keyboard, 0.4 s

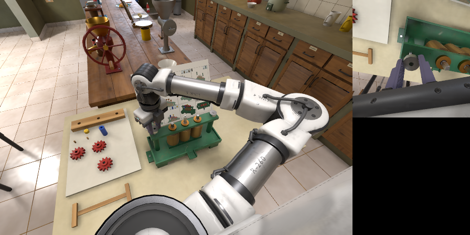R -84 467 356, -1 100 0, 67 0 74, 29. Base. Head -22 49. Camera 678, 0 75 66, 100 0 0

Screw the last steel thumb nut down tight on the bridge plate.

> a1 f2 w1 x29
